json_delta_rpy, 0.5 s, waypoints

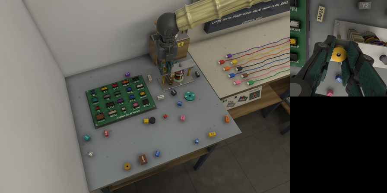R 780 -253 944, -1 0 -100, -54 -84 0, 22. Base. Camera 396 245 1679, 39 -38 -84, -71 -70 -2

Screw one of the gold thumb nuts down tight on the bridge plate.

{"arm": {"position": {"x": -0.6, "y": -0.5, "z": 0.5}, "rotation": {"roll": -0.5, "pitch": -0.5, "yaw": -59.7}, "grip": 0.11}}
